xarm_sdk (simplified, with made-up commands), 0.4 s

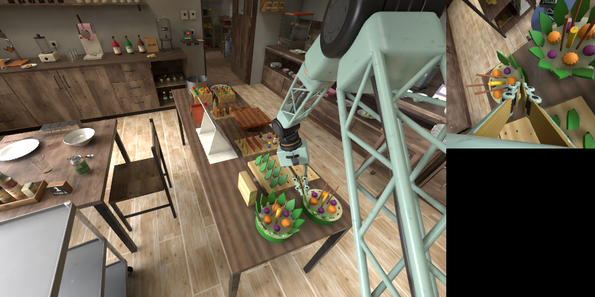R 704 272 85, -2 -47 -88, -30 84 -44, 4. Base. Camera 48 260 788, 62 45 -64, 59 -80 0
arm.set_servo_cartesian([703.6, 271.8, 84.5, -153.3, -9.2, -164.9])
arm.set_gripper_position(20)
base.move(0.0, 0.0, 0.0)

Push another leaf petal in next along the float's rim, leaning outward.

arm.set_servo_cartesian([703.5, 271.9, 79.6, -153.3, -9.1, -164.8])
arm.set_gripper_position(27)
base.move(-0.1, 0.1, 0.0)
